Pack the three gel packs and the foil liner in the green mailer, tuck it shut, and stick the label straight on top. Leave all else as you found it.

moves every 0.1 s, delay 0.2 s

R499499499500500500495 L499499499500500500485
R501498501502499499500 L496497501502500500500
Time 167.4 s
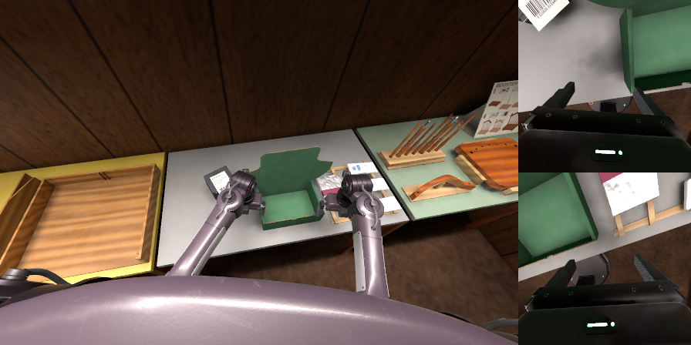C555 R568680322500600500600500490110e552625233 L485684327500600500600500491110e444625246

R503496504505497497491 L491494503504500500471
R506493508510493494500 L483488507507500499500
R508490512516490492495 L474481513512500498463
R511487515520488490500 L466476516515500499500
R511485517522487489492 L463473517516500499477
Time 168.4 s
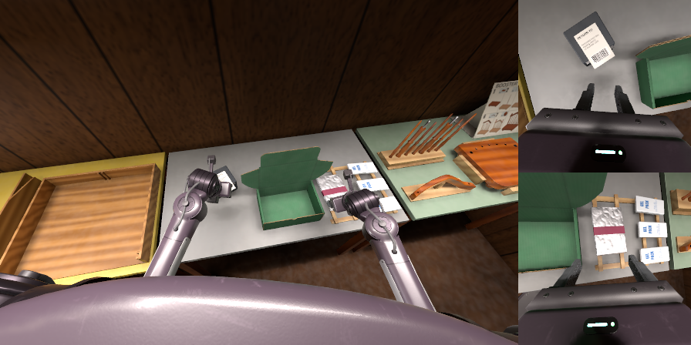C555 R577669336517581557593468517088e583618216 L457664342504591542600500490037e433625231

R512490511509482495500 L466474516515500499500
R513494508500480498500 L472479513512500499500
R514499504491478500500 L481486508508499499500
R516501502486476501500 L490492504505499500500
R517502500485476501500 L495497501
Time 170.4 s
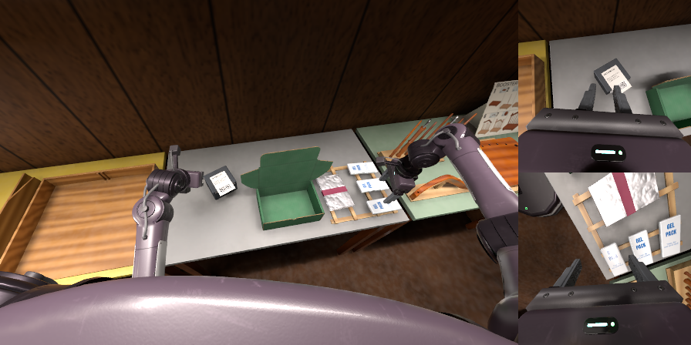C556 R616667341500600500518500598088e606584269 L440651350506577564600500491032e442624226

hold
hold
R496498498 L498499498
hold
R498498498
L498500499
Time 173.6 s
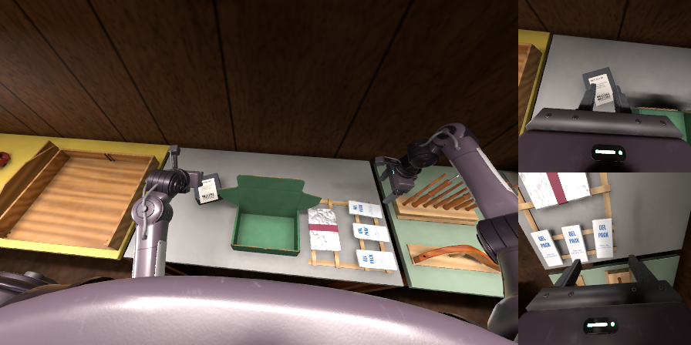C556 R615667341500600500518500598088e606584269 L439651350506577564600500491032e442624226

R499503499e498503503 L499503499e499504503
R499510499e498510503 L500510500e499511503
R499517499e498517503 L499518500e498518502
R499522499e497521503 L499523499e498521501
R498524499e497522503 L499526498e498521501
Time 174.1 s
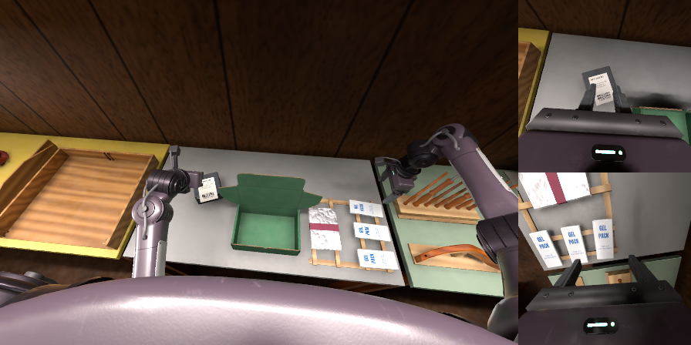C556 R615667341500600500518500598088e606583269 L439651350506577564600500491032e442623226

R498521499e498521503 L499522499e499521502
R499519499e498520503 L499520499e499521503
R499519499e498520503 L499520499e499521502
R499519499e498520502 L499520499e499521502
R499517498e499520502 L499518499e500521503
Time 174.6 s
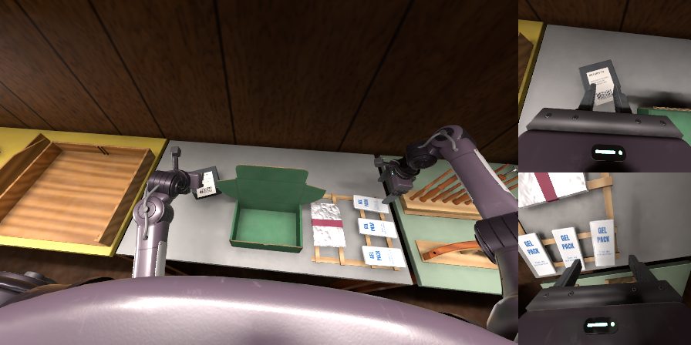C556 R615668341500600500518500598088e605584269 L439652350506577564600500491032e442624226

R499513498e500519502 L499514499e501521504
R499506499e500512502 L499507499e501514504
hold
hold
hold
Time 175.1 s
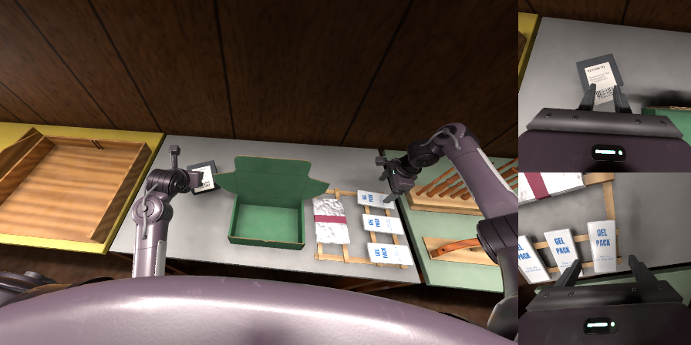C556 R615666341500600500518500598088e606584269 L439650350506577564600500491032e442624226

hold
R499506498
R499514498 L499500499
R499523497
R500530497
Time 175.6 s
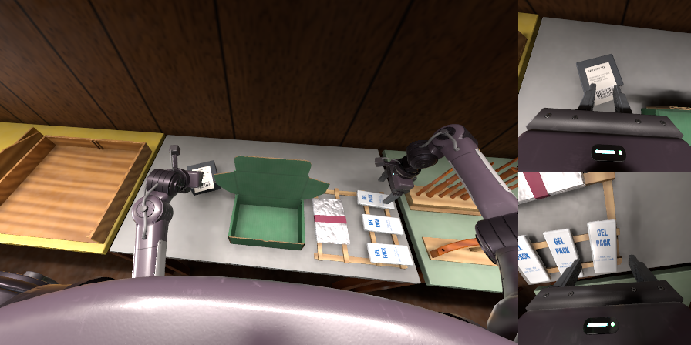C556 R616670341500600500518500598088e605585269 L439651350506577564600500491032e442624226

R500530497
R499526498
R499518498
R499510499
R499503499
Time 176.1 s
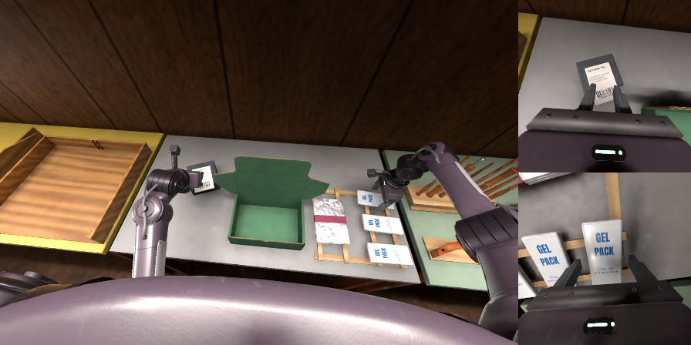C556 R616684340500600500518500598088e600589272 L439651350506577564600500491032e442624226

hold
R499499498500501500475
hold
hold
hold
